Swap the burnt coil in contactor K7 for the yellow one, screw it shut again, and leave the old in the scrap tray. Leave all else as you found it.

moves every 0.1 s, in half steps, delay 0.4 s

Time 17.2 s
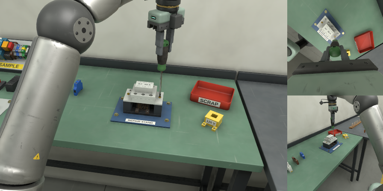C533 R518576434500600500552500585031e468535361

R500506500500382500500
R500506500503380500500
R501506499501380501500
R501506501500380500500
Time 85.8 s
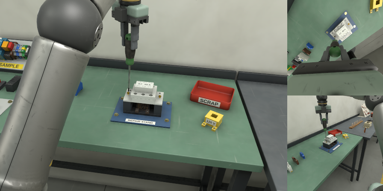C533 R491572437500600500572500430031e472530350

R504464472501508499500
R523450448503514497500
R550452434503522494500
R577466425505528491500
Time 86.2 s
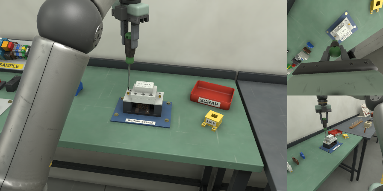C533 R491571437500600501571500430031e472530349

R598486429507534490500
R612504437507538490500
R617516444505540488500
R617528450504542487500
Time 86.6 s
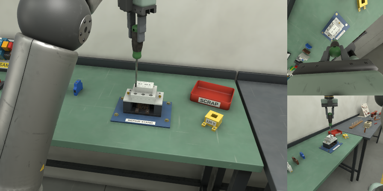C533 R502562423505600503559500420031e469524338

R617534453504542487500
R618540457502542486500e534512496
R617546461502542486500
R615554464501538487500
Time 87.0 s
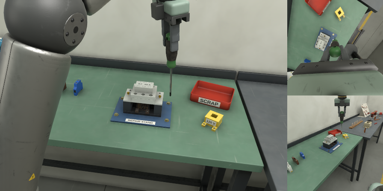C533 R527565411514599505532500405031e471523332

R608558466500534489500
R595564470500530489500
R577566478500522492500
R543560488500514494500
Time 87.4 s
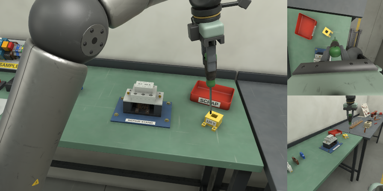C533 R553575402524597500502500400031e479526333

R508552497
R473538505500502503500
R454530509502500510500
R434536513504500517500
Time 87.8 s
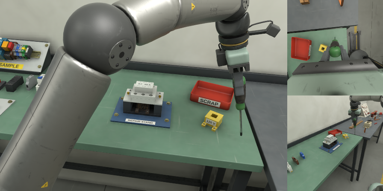C533 R570589397530595495484500401031e487531336

R423550513502500524500
R424564515503500527500
R431570513504500525500
R438572511505500524500
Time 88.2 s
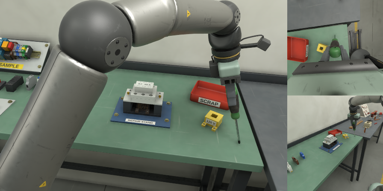C533 R561596398526596496483501401032e484529335

R445574509504500522500
R455580508504500520500
R465580506503500514500
R476572505
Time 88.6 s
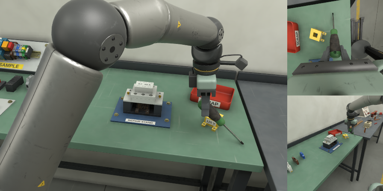C533 R546610401510599499483500401032e483529335

R486556503
R493534502499500504500
R497514500500500503517
hold
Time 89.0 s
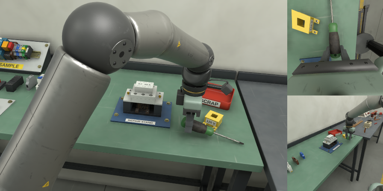C533 R538627402501600500483501401032e487531337

R500500500
hold
hold
hold
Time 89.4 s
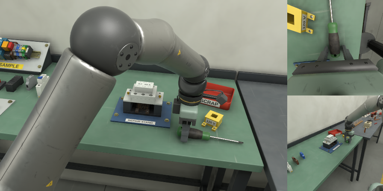C533 R537631402500600500483500401049e488532338

R500484500
R500468500
R500454500
R496448504500500500512
R477442522500498500500
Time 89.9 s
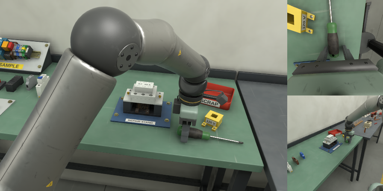C533 R537631402500600500483500401049e488532338

R459436544
R442436561
R434440569500498500500
R428446575500496500500
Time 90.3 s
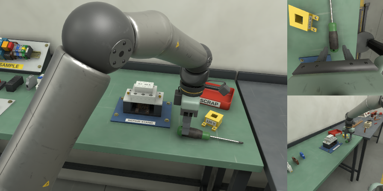C533 R536621403500600500483500401061e484529336

R427452577
R427464577500498500500
R429480571500498500500
R448504553e501516531
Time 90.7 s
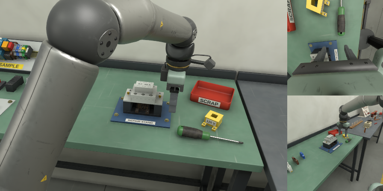C533 R523607417500600500485500401061e478528341

R469524534
R488538513
R496542504
R500530500
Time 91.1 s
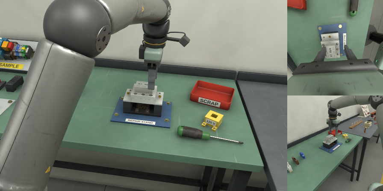C533 R507601433500600500486500401061e476531349

R500512500500498500460
R500502500500498500460
R500502500500500500460
hold
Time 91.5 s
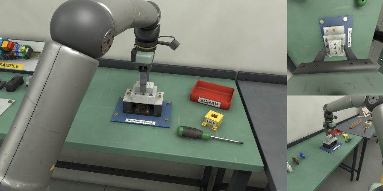C533 R505608436500600500486500401061e477533351

hold
hold
R501500501500500500461
hold
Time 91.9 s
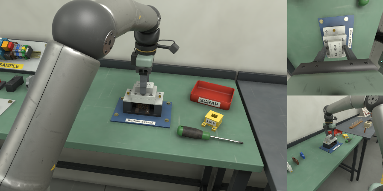C533 R504609435500600500487500401061e477533351

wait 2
R501496501
R500492500
R500488500
R500484500
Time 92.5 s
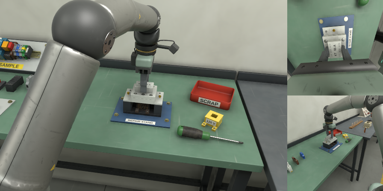C533 R504609435500600500487500401040e477533351

R500486500
R500490500
hold
hold
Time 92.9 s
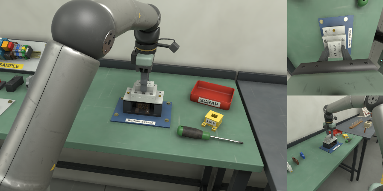C533 R505607435500600500487500401040e477533351

R500496500
R497482500
R489468498
R460468493
R427476488
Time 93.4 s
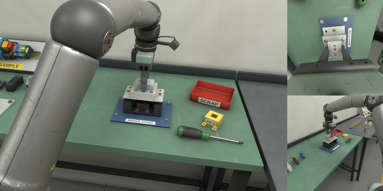C533 R505606435500600500487500401040e477532350

R399490483
R386502482
R383516482
R385528481
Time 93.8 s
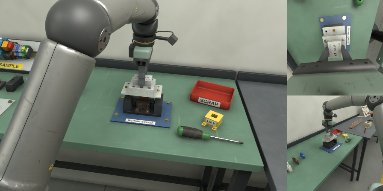C533 R499601434500600500487500401040e472529347

R392544482
R404558483
R433564487
R463562493
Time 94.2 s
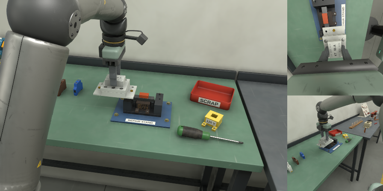C533 R474603430501600500487500401040e462524342

R483550498
R496532499
R500516500
R500508500500500500520
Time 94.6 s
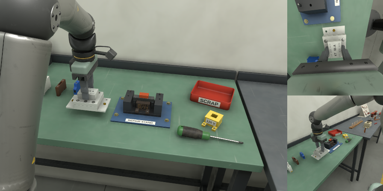C533 R456616427500600500487500401040e458524344

R500502500
hold
hold
hold
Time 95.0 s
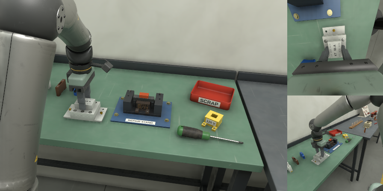C533 R455623427500600500487500401040e459525346

hold
R500484500
R504466501500500500481
R527458503
R556458510
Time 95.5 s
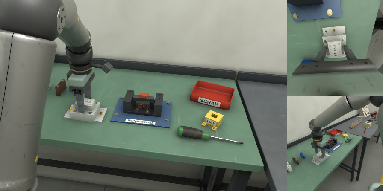C533 R455623427500600500487500401060e459525346

R587464515
R608470518
R618480519
R618486519
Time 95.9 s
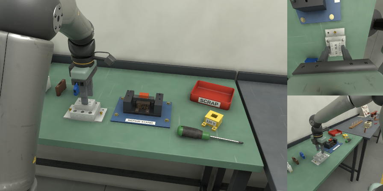C533 R461615428500600500487500401041e460524343

R618494519
R610504517
R581518512e546528518
R549530509
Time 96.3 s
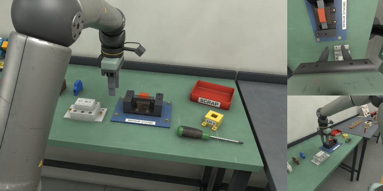C533 R486610432500600500487500401041e468527347

R523540505
R506542503
R500528500
R499514499500500500460
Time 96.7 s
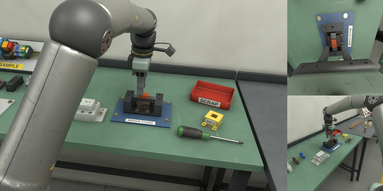C533 R504613435500600500487500401041e478533351

hold
hold
hold
hold
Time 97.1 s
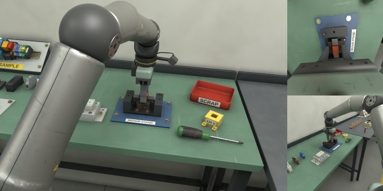C533 R505620435500600500487500401026e479535353

hold
R500482500
R500466497
R497460486
R494466468
R490482431
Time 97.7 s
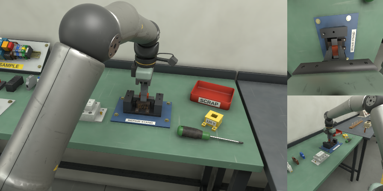C533 R505619435500600500487500401018e479534352

R487504401
R486530392
R484548399
R488558424
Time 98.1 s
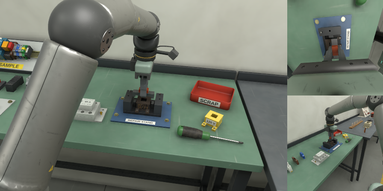C533 R504612427500600500487500401018e475529345

R494558454
R498548479
R498532493
R500518500
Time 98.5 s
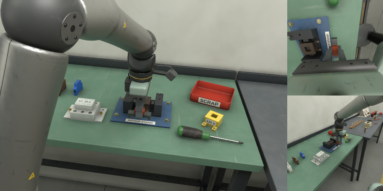C533 R501621406500600500487500401018e468522332

R501508501500500500522
R500502500
hold
hold
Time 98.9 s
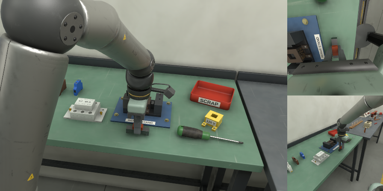C533 R500630404500600500487500401018e469523333

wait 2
R500482500
R500464503
R501448514502500507500
R503444532502500515528
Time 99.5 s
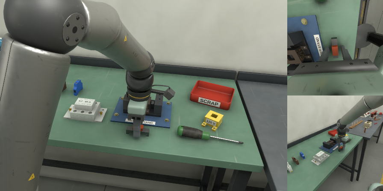C533 R500630404500600500487500401040e470523334

R509452568504500525500
R511468600504500537500
R513488613505500539500
R511504603506500535500
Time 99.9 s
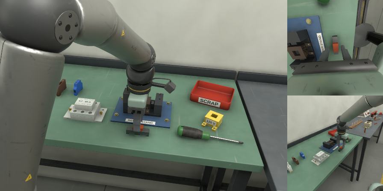C533 R501621406496600501487500401045e469522332

R508518578505500524500
R505530548502500513500
R501538523500500506500
R502544507
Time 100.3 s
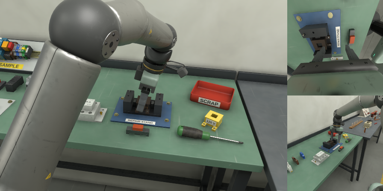C533 R503615427472596503487500401068e486535347

R501530499
R500514500501500499460
R500504500501500499460
R501502499500500500460
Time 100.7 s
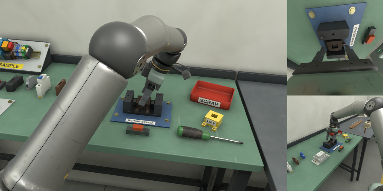C533 R504622436463593504487499401068e492543353

R501502501500500500490
R500502500500500500490
R500502500500500500490
hold
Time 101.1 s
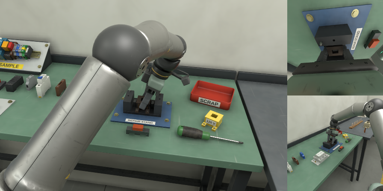C533 R504625436463593505487500401048e492543353

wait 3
R500484500
R501464501500502500500
R506448503500508500500
R517446508500516500500
R550450519500540500500
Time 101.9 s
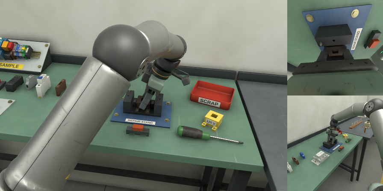C533 R504625435463593505487500401048e492543353

R582460532500564500500
R604476538500584500500
R609488541500598500500
R611496539501604499500
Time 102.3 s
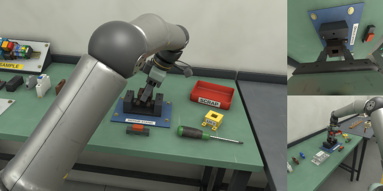C533 R507614437464593508477500403048e491541352

R609502538501604499500
R611506536501606499500
R615510535501604499500
R610516534501592499500
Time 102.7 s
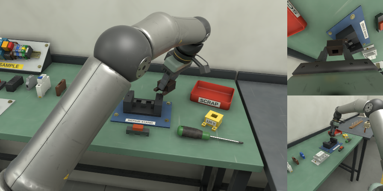C533 R529610445476593529422499438048e493544354

R602522531500578500500
R575526522500556500500
R547526514500534497500
R523516505500516497500
